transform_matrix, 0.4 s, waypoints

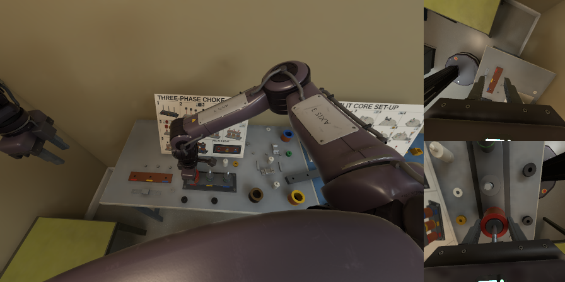R 406 0 69, 0 0 -100, -95 30 0, 54. L 455 356 314, 0 0 -100, 100 -1 0, 41. Base. Camera 127 -15 710, 55 -14 -82, -24 -97 0
right matrix: -0.299 -0.954 -0.001 0.406 -0.954 0.299 -0.003 0.000 0.003 0.000 -1.000 0.069; gripper: 0.054
left matrix: 0.015 1.000 0.001 0.455 1.000 -0.015 -0.004 0.356 -0.004 0.001 -1.000 0.314; gripper: 0.041
base: 0.000 0.000 0.000

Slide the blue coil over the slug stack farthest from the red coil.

right matrix: -0.300 -0.954 -0.003 0.405 -0.954 0.300 -0.004 0.000 0.005 0.002 -1.000 0.069; gripper: 0.069
left matrix: 0.015 1.000 0.000 0.456 1.000 -0.015 -0.004 0.356 -0.004 0.000 -1.000 0.314
